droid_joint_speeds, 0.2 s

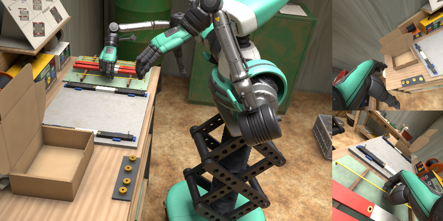R joints 82 71 -78 80 127 -71 -77, 514 -346 896, 3 10 -99, 24 97 11, 1, tips 15 38 124, 24 54 125, 7 55 125, -10 41 63, -21 39 57. L joints 116 67 -48 104 88 -114 34, 413 323 1268, 0 0 -100, -100 0 0, 96, tips 15 12 123, 21 -106 124, 4 -106 125, -13 -107 122, -28 -104 102. Torso joints 221. Base. Camera 589 1151 1701, -20 -81 -55, -98 18 9

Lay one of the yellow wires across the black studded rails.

[0.02, 0.02, 0.01, 0.02, 0.00, -0.02, 0.03, 1.00, 0.000, 0.000, 0.000, 0.000, 0.000, 0.000, 0.000, 0.000, 0.000, 0.000, 0.000, 0.000, 0.000, 0.000, 0.000, 0.00, 0.00, 0.00, 0.00, 0.00, 0.00, 0.00, 0.00, 0.000, 0.000, 0.000, 0.000, 0.000, 0.000, 0.000, 0.000, 0.000, 0.000, 0.000, 0.000, 0.000, 0.000, 0.000, 0.000, 0.000, 0.000, 0.00]
